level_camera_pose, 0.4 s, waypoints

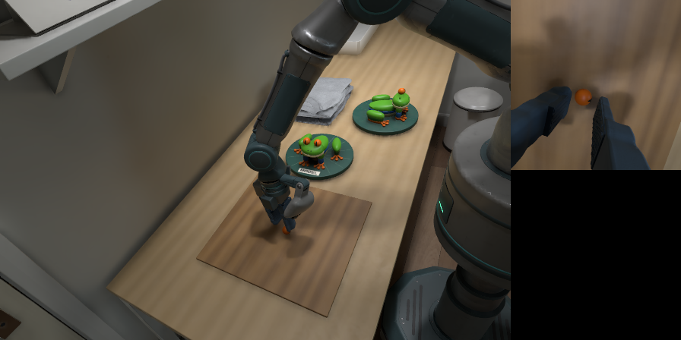R -39 695 546, 11 99 -9, 76 -14 -63, 31. Base. Camera 748, -12 66 74, 98 18 0
R490674386511599491576486437031 B500500500

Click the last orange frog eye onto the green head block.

R491682386511599491577486437031
